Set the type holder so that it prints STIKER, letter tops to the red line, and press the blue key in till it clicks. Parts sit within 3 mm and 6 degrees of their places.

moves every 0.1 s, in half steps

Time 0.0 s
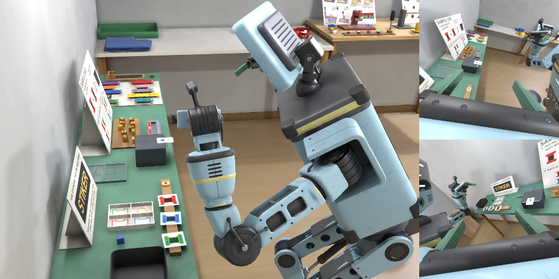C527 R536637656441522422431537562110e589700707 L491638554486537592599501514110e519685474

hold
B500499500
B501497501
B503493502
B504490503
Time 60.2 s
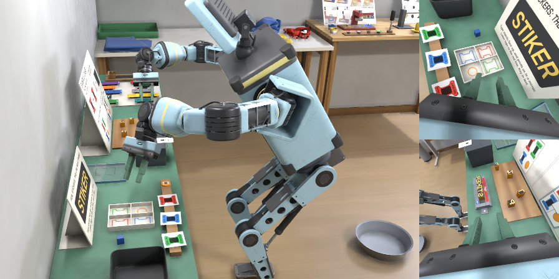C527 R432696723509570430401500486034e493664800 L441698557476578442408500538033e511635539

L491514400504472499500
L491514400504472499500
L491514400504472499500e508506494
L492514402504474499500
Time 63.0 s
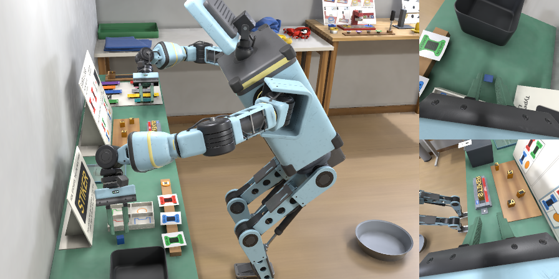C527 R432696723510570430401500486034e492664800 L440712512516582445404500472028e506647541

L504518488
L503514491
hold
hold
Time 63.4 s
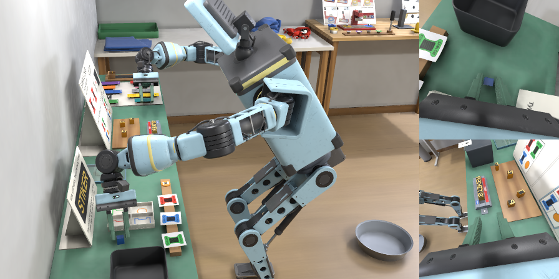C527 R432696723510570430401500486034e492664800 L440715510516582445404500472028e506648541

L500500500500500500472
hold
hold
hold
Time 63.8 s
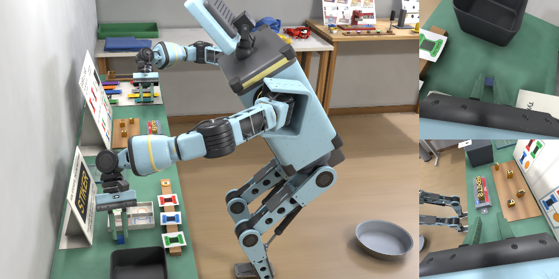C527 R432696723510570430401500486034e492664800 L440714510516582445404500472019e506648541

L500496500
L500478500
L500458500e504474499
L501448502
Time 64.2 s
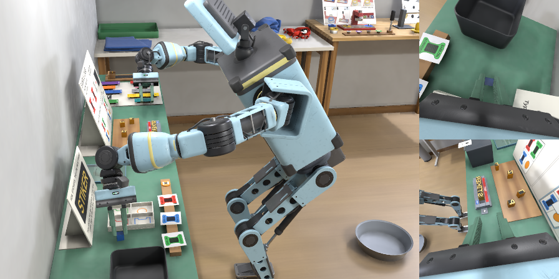C527 R432696723510570430401500486034e493664800 L440710510516582445404500472019e507646540

L500446507
L501460519500508500500
L498472533500518500500
L497484550500528500500
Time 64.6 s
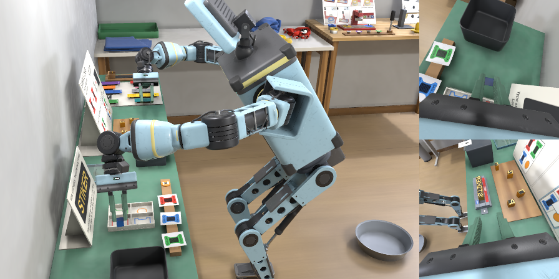C527 R432696723510570430401500486034e493664800 L440701514512582444402499478019e509641539

L496490565500534500500
L494492571500536500500
L496494573499536498500
L496494570499536498500e508488497
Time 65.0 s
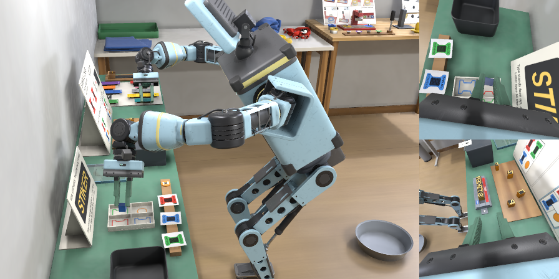C527 R432696723510570430401500486034e493664800 L439699529497582442400500505019e513639537

L496496573502536499500e504488499
L496494573502536499500e504490499
L496494573500536500500e503490501
L496494573500536500500
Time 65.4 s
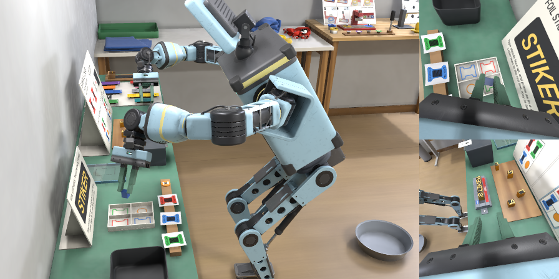C527 R432696723510570430401500486034e493664800 L438697545482582446405500532019e514636537

L495494575500536500500
L495494575500536500500
L496494573500536500500
L496494573500536500500e491490508
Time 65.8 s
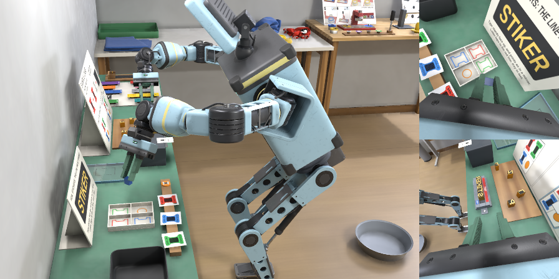C527 R432696723510570430401500486034e493664800 L438696562467582452418500557019e513635538

L497494574500536500500e491488508
L498494576500536500500e489490509
L496494577502536499500e488490511
L497494574502536499500
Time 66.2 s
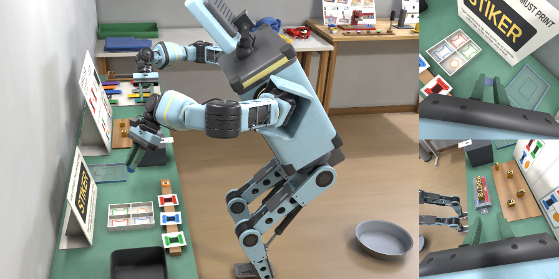C527 R432696723510570430401500486034e493664800 L437695579456582463436500577019e510633540

L498494576500538500500
L498496576500538500500
L496496577500536500500e479494519
L498496576501536502500e482488519
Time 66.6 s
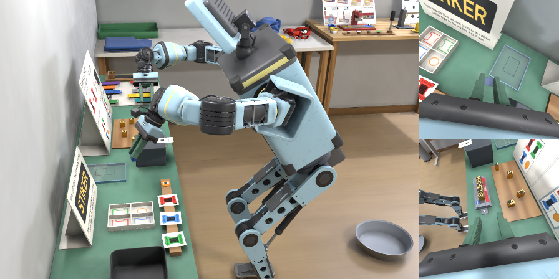C527 R432696723510570430401500486034e493664800 L437694595448582477460500592019e506632544

L499494578501536502500
L501496577500536500500
L501498577500536500500
L501496577500536500500e478494524
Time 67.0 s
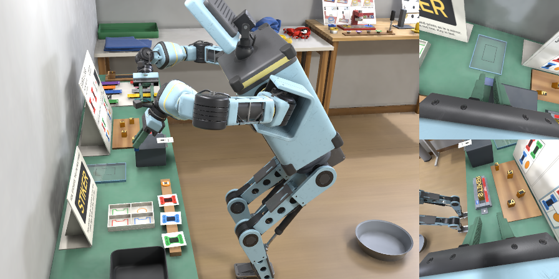C527 R432696723510570430401500486034e493664800 L437693612443582492487500599019e501631548

L501496577500536500500e477492527
L499498578500536500500e476496528
L501500577502536499500e476502528
L502500578502538499500e477500527
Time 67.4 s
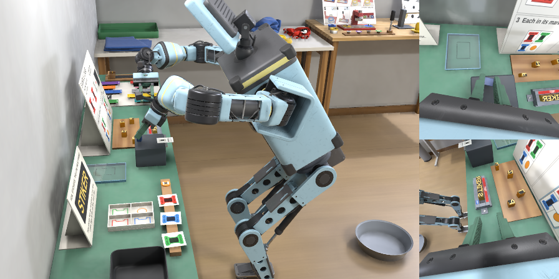C527 R432696723510570430401500486034e493664800 L438692630443582508515500599019e496630554

L503500577500538500500e477498530
L503500577500536500500e475504531
L503502577500536500500e475506531
L502506575500536500500e476502535
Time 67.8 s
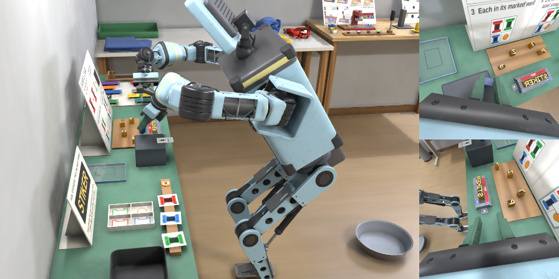C527 R432696723510570430401500486034e493664800 L439693647448582523542500591019e491630562

L502504571501534502500e477504537
L501502545501522502500
hold
L502500499502500499500
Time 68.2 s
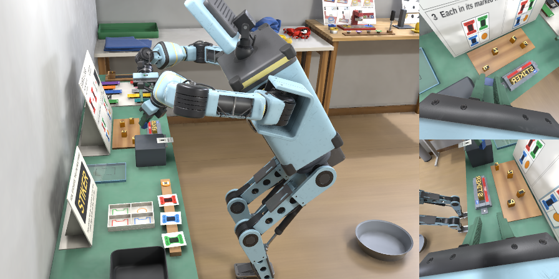C527 R432696723510570430401500486034e493664800 L439693657452582532556500583019e487631567

hold
L501502504500502500500
L501504533500516500500
L503506563500530500500
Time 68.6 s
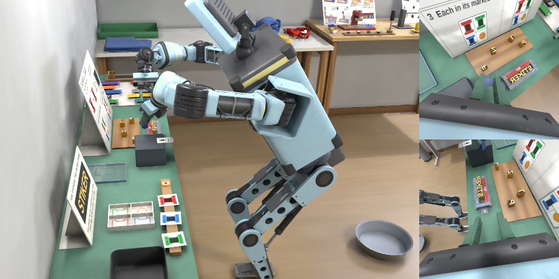C527 R432696723510570430401500486034e493664800 L439693659454582535560500580019e487631568

L505508576500536500500e477504544
L503510577500536500500
L505510576500536500500
L507512575500536500500
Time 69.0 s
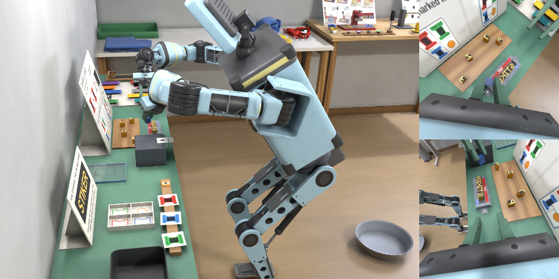C527 R432696723510570430401500486034e493664800 L441696676466582545579500561019e481634578

L507510575500536500500
L507512575500536500500
L507512575500536500500
L504514572500536500500
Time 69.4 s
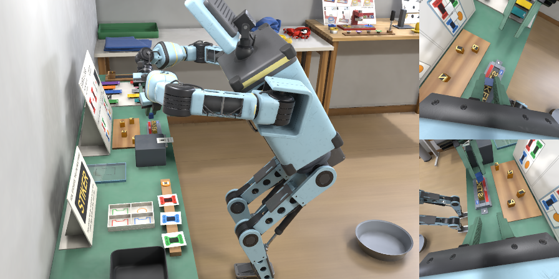C527 R432696723510570430401500486034e493664800 L442698693479582553593500537019e477640590

L506512563501534502500e488528554
L507512553501530502500
L503518537500520500500
L502526521500510500500
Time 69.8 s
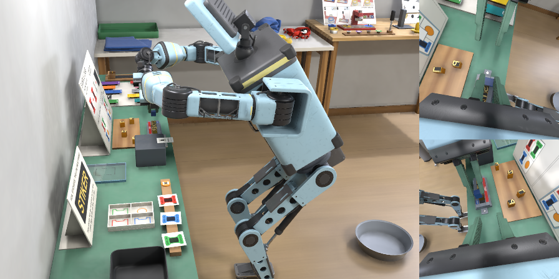C527 R432696723510570430401500486034e493664800 L443701704491582556599500516019e474647601

L502530506
L501530497
L501518497
hold
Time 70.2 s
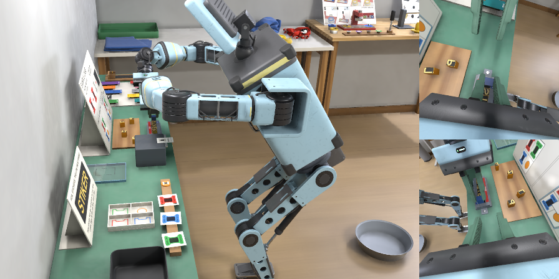C527 R432696723510570430401500486034e493664800 L443707705491582557599500515019e474650602

hold
hold
L501502497
L498504494
L499506491
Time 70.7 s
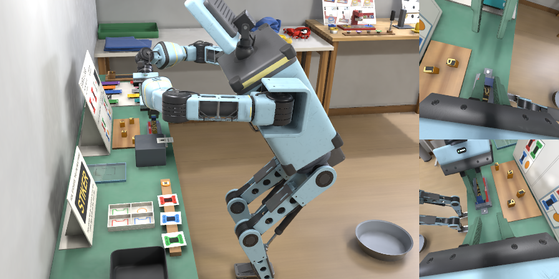C527 R432696723510570430401500486034e493664800 L443708704491582557599500515019e474650601

L500506493
L499506496
L499506498
L500510500
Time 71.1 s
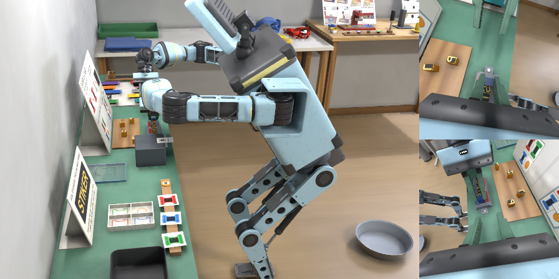C527 R432696723510570430401500486034e493664800 L443709703491582557599500515019e474651600

L500512500
L500512500
L500512500
L500512500
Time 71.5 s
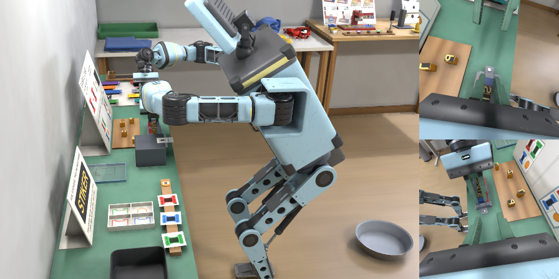C527 R432696723510570430401500486034e493664800 L443711703491582557599500515019e474652600

L502510499
L502510499
hold
L502510499499500498500
hold
L502508499499500498515
L502502499499500498509
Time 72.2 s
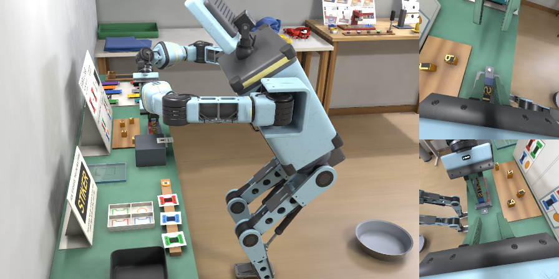C527 R432696723510570430401500486034e493664800 L443711704491582557599500515022e474653600

L501490497500500500509
L503474493
L505464482498500501507
L509460470
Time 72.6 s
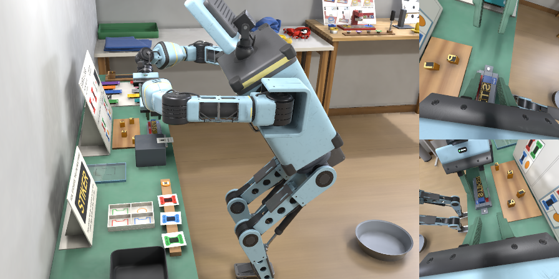C527 R432696723510570430401500486034e493664800 L444707702491582557599500515037e475650598

L514454457500500500506
L518446445
L519444442500500500505e517464438
L518448447e518464445
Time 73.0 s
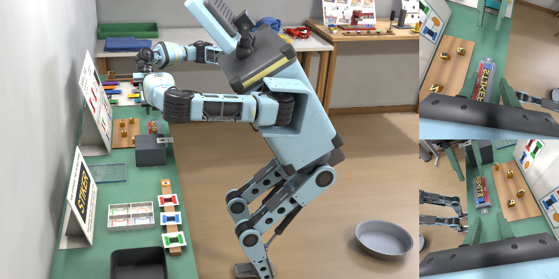C527 R432696723510570430401500486034e493664800 L447696690491582557599501516048e477643586

L514458457501502497500e516476456
L511472469
L507482481
hold
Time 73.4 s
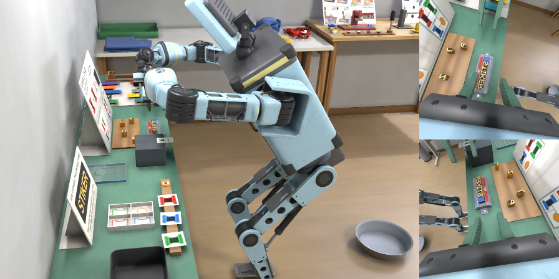C527 R432696723510570430401500486034e493664800 L450689683492582557599500515048e480639579

L499498498500500500505
hold
hold
L500500500500500500497
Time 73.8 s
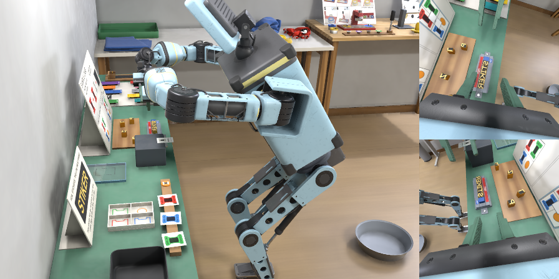C527 R432696723510570430401500486034e493664800 L449689683492582557599500515053e480639578

hold
hold
hold
hold
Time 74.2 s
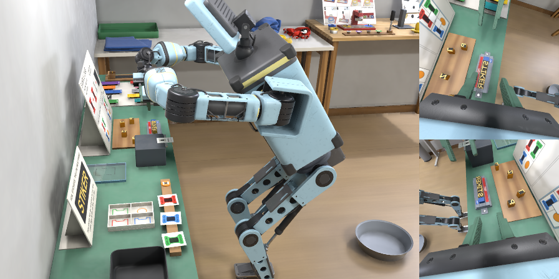C527 R432696723510570430401500486034e493664800 L449689683492582557599500515050e480639578

hold
hold
hold
hold
